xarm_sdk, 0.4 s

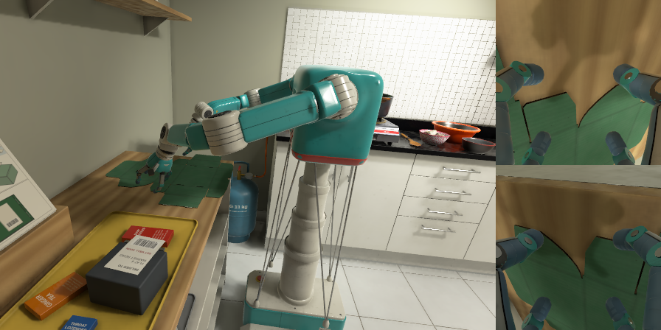R 624 -171 858, 48 20 -86, -67 71 -21, 79, tips 0 -46 123, 46 0 123, 0 46 123, -46 0 123. L 608 193 857, 46 -14 -87, 63 75 21, 79, tips 0 47 123, 46 0 123, 0 -46 123, -46 0 123. Base. Camera 201 1055 1303, 7 -93 -37, -99 -10 7
right.set_servo_cartesian([624.1, -171.4, 858.1, -166.4, 28.2, -130.2])
right.set_gripper_position(534)
right.move_thumb(0.0, -46.4, 123.1)
right.move_index(46.1, 0.0, 123.1)
right.move_middle(0.0, 46.1, 123.1)
right.move_ring(-46.1, 0.0, 123.1)
left.set_servo_cartesian([608.4, 193.2, 857.5, 166.3, 25.9, 133.8])
left.set_gripper_position(534)
left.move_thumb(0.0, 46.5, 123.1)
left.move_index(46.1, 0.0, 123.5)
left.move_middle(0.0, -46.1, 123.5)
left.move_ring(-46.1, 0.0, 123.5)
base.move(0.0, 0.0, 0.0)

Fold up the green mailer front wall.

right.set_servo_cartesian([620.5, -171.8, 844.5, -166.3, 27.7, -130.1])
right.set_gripper_position(537)
right.move_thumb(0.0, -46.3, 123.5)
right.move_index(46.5, 0.0, 123.1)
right.move_middle(0.0, 46.5, 123.1)
right.move_ring(-46.5, 0.0, 123.1)
left.set_servo_cartesian([608.4, 192.4, 843.9, 166.2, 26.4, 133.3])
left.set_gripper_position(539)
left.move_thumb(0.0, 47.1, 123.2)
left.move_index(46.5, 0.0, 124.1)
left.move_middle(0.0, -46.5, 124.1)
left.move_ring(-46.5, 0.0, 124.1)
